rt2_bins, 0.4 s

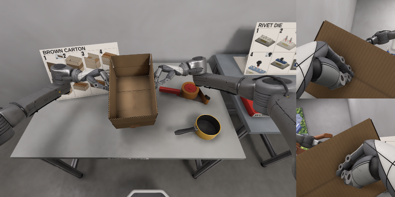R 605 -37 1001, -62 59 -52, 40 80 44, 0, tips 20 57 130, 29 54 135, 6 46 131, -11 53 131. L 584 182 1002, -51 -69 -52, -54 72 -43, 0, tips 19 -53 132, 26 -57 136, 6 -49 132, -11 -55 131. Base. Head 0 52. Camera 133 1 1508, 62 0 -79, 0 -100 0

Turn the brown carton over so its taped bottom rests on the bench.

0 130 128 123 122 187 127 254 128 131 125 127 126 126 128 127 127 128 128 128 129 128 123 122 185 129 255 129 118 123 126 134 126 128 132 127 128 128 128 128 128 128 128 128
